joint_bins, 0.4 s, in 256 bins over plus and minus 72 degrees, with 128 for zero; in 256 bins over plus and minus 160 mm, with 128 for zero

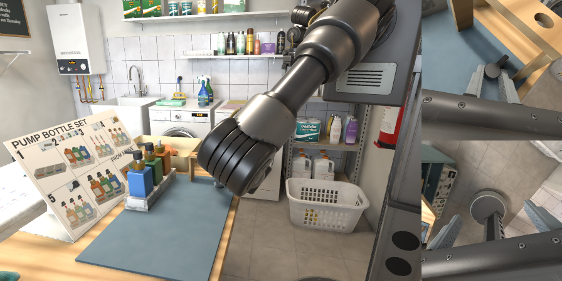R joints 135 53 -129 138 -71 16 -166, 369 -350 331, 0 0 -100, -42 -91 0, 110. L joints 27 54 -90 116 22 -34 48, 423 211 27, 67 -40 -63, -52 -86 0, 26. Torso joints 874. Base. Camera -2 883 453, 54 -78 -32, -82 -57 -1

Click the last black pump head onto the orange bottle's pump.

128 128 128 128 128 128 128 255 126 139 129 143 130 125 124 35 128 128 128 128
